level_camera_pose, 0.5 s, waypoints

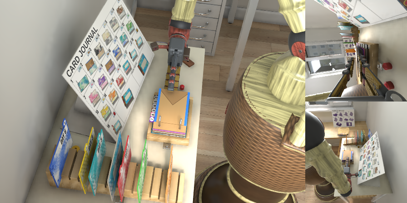R 106 1005 896, -14 16 -98, 4 99 16, 13. Camera 1876, 3 77 64, 100 -5 0
R527751474486516402504599516013

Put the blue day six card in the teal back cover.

R522746475489532406488594533013
